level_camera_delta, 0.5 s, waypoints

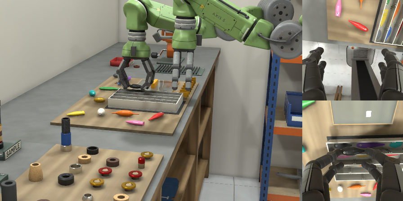R -42 397 1644, -1 100 -6, 98 0 -20, 52, tips 18 -32 147, 18 36 147, -18 29 147, -18 -30 147. L 100 325 1423, 0 100 0, 10 0 99, 126, tips 18 74 147, 18 -74 147, -18 -74 147, -18 74 147. Base. Camera 1262, 1 26 96, 100 -3 0

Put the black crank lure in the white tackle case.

R500511500500500500497t500502500i500499500m500500500r500500500 L500500500 B500500500
